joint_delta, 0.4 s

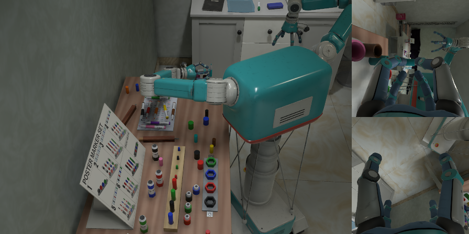R joints 137 91 -121 129 116 -78 -19, 341 -320 225, 0 0 -100, 31 95 0, 126, tips 0 -73 123, 72 0 123, 0 72 123, -72 0 123. L joints 67 58 -84 91 1 49 -71, 452 99 105, -13 -98 -15, 68 -20 71, 27, tips 0 21 122, 19 0 123, 0 -20 122, -20 0 123. Torso joints 349. Base. Camera -950 879 1259, 68 -28 -68, -41 -91 -4

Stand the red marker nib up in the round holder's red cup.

R500501500500500500500500 L535647455600463450603506t500502500i504500500m500497501r497500500 B500500500
